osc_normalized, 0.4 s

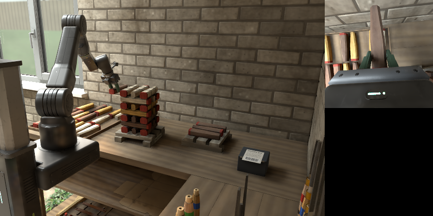R 738 224 209, 48 1 -88, 1 -100 0, 39. Base. Camera -689 -893 625, 84 45 -29, 48 -88 1

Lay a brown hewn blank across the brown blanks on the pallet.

[-0.022, -0.622, 0.208, 0.000, 0.000, 0.000, 0.52, 0.000, 0.000, 0.000]
